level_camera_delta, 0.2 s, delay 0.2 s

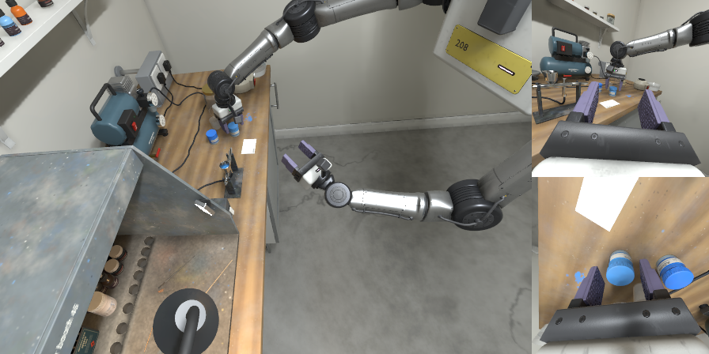R -214 682 789, 0 100 0, -79 0 -62, 56. L 10 605 548, -63 -34 69, 74 0 68, 62. Base. Camera 731, -10 79 61, 99 12 0

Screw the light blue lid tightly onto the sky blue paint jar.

R500496500 B500500500
